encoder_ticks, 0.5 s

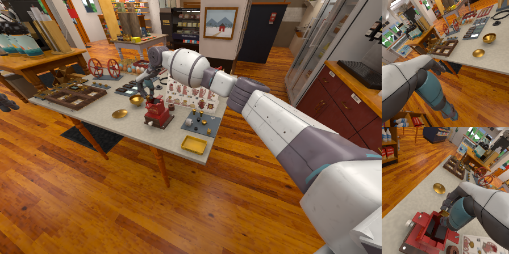R joints 104 24 -68 63 79 -65 -11, 944 -48 192, -3 -1 -100, 69 72 -3, 15, tips 21 39 152, 33 75 154, 8 74 154. L joints 91 67 -44 111 61 -89 44, 718 411 335, 1 0 -100, -98 -18 -1, 119, tips 22 14 151, 34 -130 154, 9 -130 154. Torso joints 452. Base. Head -22 44. Camera 206 -31 593, 67 -27 -69, -37 -93 0
3228,2317,1276,2769,2952,1306,1923,15,21,39,152,33,75,154,8,74,154,3087,2811,1549,3314,2746,1033,2553,119,22,14,151,34,-130,154,9,-130,154,452,0,0,2048,1799,2548

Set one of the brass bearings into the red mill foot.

3227,2315,1276,2762,2952,1308,1919,1,24,60,146,32,65,151,8,63,149,3088,2810,1548,3314,2746,1033,2553,119,22,13,152,34,-130,154,9,-131,154,452,0,0,2048,1799,2548
